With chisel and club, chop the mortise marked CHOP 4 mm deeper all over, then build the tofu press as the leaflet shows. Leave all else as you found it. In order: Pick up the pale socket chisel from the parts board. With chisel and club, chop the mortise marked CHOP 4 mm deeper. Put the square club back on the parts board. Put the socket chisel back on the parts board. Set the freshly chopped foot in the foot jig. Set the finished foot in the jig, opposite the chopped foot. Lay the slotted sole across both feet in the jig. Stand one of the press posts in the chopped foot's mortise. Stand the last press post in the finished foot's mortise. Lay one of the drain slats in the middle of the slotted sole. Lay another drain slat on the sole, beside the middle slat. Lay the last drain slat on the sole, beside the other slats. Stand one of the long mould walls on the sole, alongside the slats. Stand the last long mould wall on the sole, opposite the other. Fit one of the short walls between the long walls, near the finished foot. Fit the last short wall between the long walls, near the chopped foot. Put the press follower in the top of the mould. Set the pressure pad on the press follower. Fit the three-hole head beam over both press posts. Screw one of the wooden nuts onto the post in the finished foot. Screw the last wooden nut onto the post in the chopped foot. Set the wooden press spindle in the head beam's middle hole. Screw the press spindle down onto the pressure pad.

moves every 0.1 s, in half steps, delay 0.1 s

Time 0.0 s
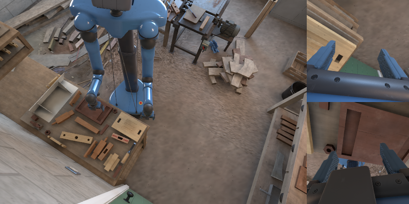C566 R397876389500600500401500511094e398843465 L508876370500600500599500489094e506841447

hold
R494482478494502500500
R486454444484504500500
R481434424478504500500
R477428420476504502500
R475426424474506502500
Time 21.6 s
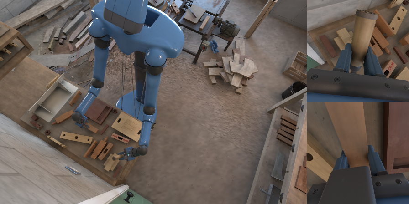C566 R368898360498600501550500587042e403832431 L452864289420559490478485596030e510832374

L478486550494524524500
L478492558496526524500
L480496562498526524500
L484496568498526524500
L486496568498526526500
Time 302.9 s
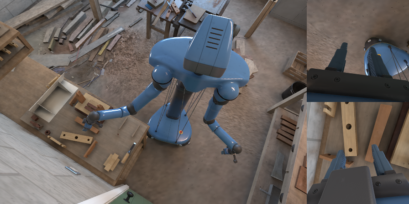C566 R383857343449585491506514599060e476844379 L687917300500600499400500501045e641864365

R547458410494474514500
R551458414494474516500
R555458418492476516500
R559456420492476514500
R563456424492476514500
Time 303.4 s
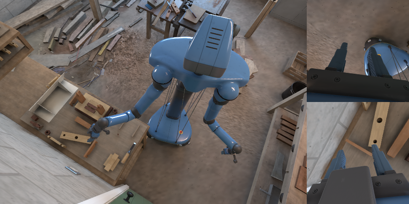C566 R397845319441576472480519596060e483847372 L687917300500600499400500501045e641864365

R566456428492476516500
R570454430492474516500
R574454435492474514500
R578456439492476514500
R580454443490476514500
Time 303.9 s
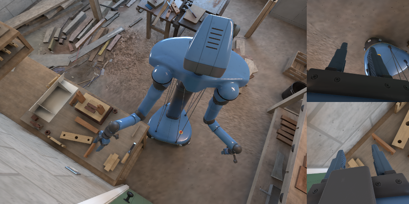C566 R416833299440565453455521587060e492850368 L687917300500600499400500501045e641864365

R582454447490476514500
R586454451490476514500
R588454457490474514500
R592452463488474514500
R594454467488476514500
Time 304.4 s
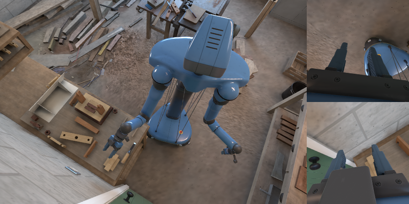C566 R442819285446550432432521570060e502853365 L687917300500600499400500501045e641864365

R594454473488476514500
R596452477488476514500
R598452483486476514500
R598452489486476512500
R600452495486476512500
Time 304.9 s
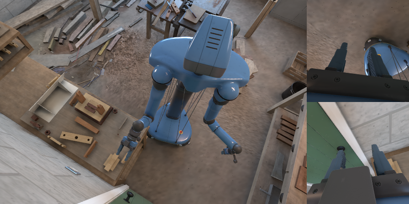C566 R467807279456536418417518552060e509855365 L687917300500600499400500501045e641864365

R594458499486478512500
R556474500492486508500
R518490500
hold
hold
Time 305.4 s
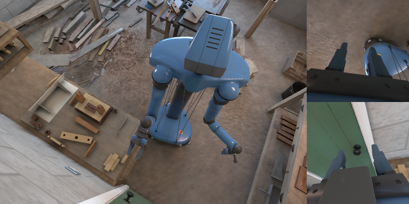C566 R482800279465527410410516540060e515856365 L687917300500600499400500501045e641864365

hold
hold
hold
B499497500
B498494500
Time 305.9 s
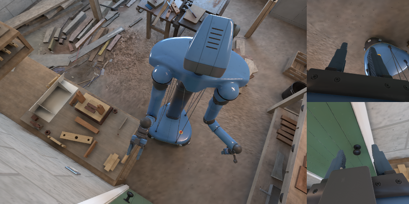C566 R482800279465527410410516540060e515856365 L687917300500600499400500501045e641864365

B496490500
R496500504 B495487500
B494484500
B492482500
B491478501
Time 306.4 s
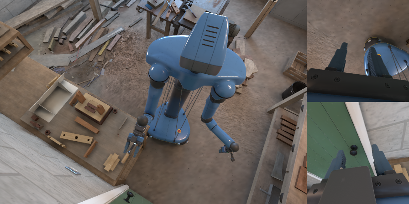C566 R475800284465527410410516540060e508856370 L680917305500600499400500501045e634864370

B490475501
B489473500
B488470500
B487467500
B486464500
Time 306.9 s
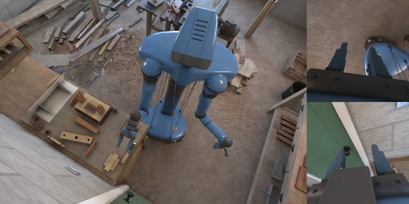C566 R462800294465527410410516540060e494856380 L667917315500600499400500501045e620864380

B485462500
B484460501
B483458501
B483456500
B482454500
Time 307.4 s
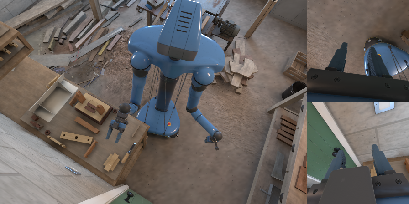C566 R443800308465527410410516540060e475856394 L648917329500600499400500501045e601864394

B481452501
B480450501
B480449500
B479448500
B479447501
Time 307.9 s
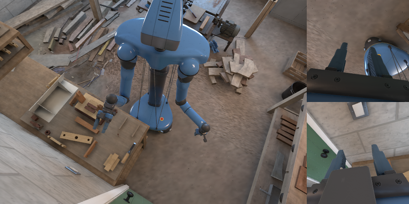C566 R421800323465527410410516540060e456856407 L626917345500600499400500500045e582864408

B479447501
B479446500
B478445500
B478445501
B478445501
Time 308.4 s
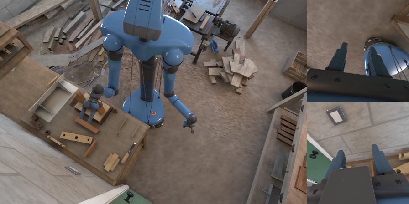C566 R393800344465527410409516539060e425856430 L598917366500600499400500500045e551864431

B478445500
B478445500
B479446500
B479446501
B479448501
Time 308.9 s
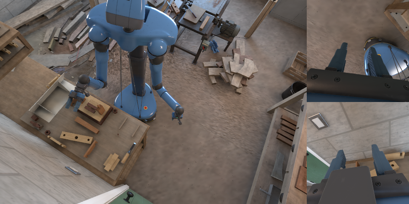C566 R366800362466527410409516539060e399856448 L572917385500600499400500500045e524864450

B479448500
B480450500
B481451501
B481453501
B482454500
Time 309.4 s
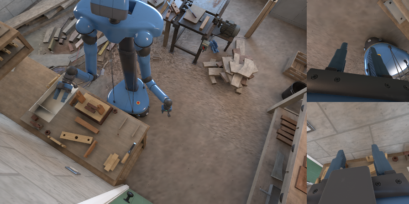C566 R345800378466527410409516539060e379856462 L550917401500600499400500500045e505864464

B483456500
B483458500
B484460501
B485463501
B486465500
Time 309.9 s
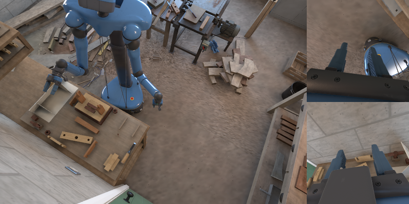C566 R323800393466527410409516539060e355856479 L528917417500600499400500500045e480864481

B487468500
B489470500
B489473500
B490476500
B492479501
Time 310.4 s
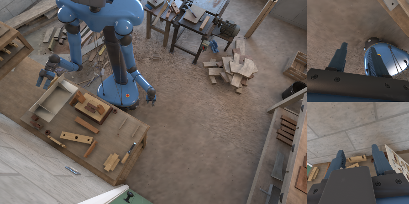C566 R309800403466527410409516539060e341856489 L514917426500600499400500500045e467864491

B493482500
B494485500
B495488500
B497491500
B498495500
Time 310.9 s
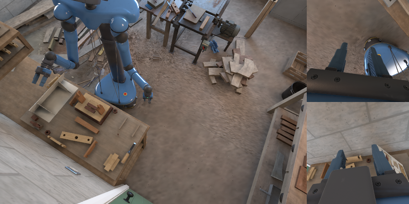C566 R302800408466527410409516539060e334856494 L507917431500600499400500500045e460864496

hold
hold
hold
hold
hold
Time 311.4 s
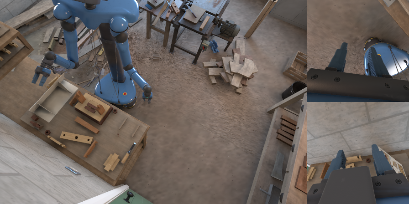C566 R302800408466527410409516539060e334856494 L507917431500600499400500499045e459864496

hold
R474540504516504500500
R450580508530506500500
R440594514536508498500
R442594518536508498500
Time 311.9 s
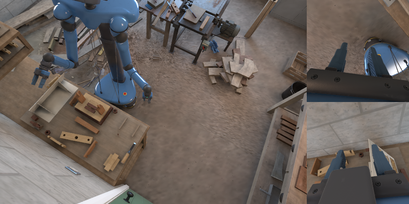C566 R294814410463542417411509545060e332857497 L507917431500600499400500499045e459864496

R444592524536506496500
R446592530536506494500
R448592534534506494500
R450592534534504492500
R450590536534504490500
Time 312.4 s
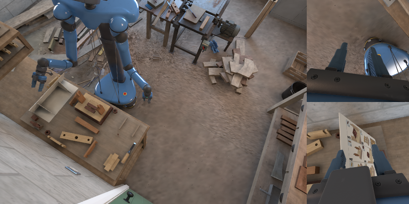C566 R280837416462566435413498550060e329858500 L507917432500600499400500499045e459864496

R450588538534502488500
R452588540534502486500
R452588540532502486500
R452586540530502484500
R452584544530502482500
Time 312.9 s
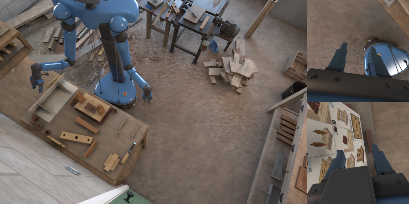C566 R266862427470587460413493550060e324857502 L507917432500600499400500499045e459864496

R454582546528502480500
R458582550526502478500
R464576552524502476500
R470566550522502478500
R482538532514502486500
